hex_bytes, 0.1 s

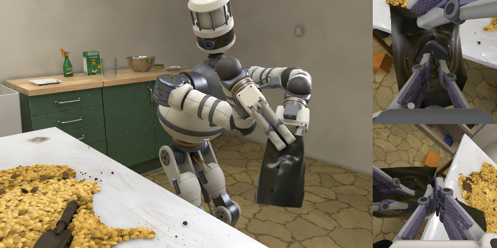R 221 244 706, 49 64 -59, -37 -46 -81, 1. L 237 307 752, -35 64 -68, -89 0 45, 13. Camera 451, 0 27 96, 100 1 0

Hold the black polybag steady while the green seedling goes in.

800800800800800800FFF800800800800800800E5F
